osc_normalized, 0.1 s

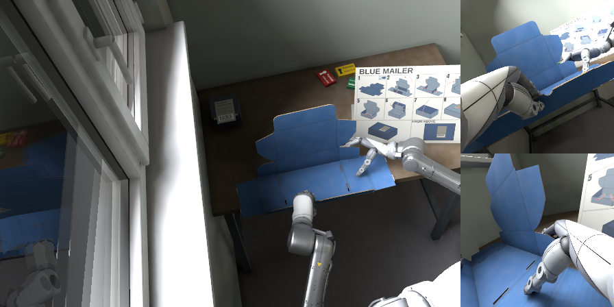R 699 11 835, -2 86 -50, 96 16 23, 103, tips 9 -10 133, 25 106 137, 6 113 136, -12 113 131. L 587 213 859, 39 -37 -84, -84 24 -49, 0, tips 17 -43 133, 22 -57 135, 5 -55 134, -11 -55 130. Base. Camera -125 539 2373, 56 -7 -82, -34 -93 -15

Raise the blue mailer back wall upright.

[0.003, -0.004, -0.002, -0.002, -0.002, -0.016, -0.96, 0.000, 0.000, 0.000, 0.000, 0.000, 0.000, 0.000, 0.000, 0.000, 0.000, 0.000, 0.000, 0.000, 0.000, 0.000, 0.000, 0.000, 0.000, 1.00, 0.000, 0.000, 0.000, 0.000, 0.000, 0.000, 0.000, 0.000, 0.000, 0.000, 0.000, 0.000, 0.000, 0.000, 0.000]
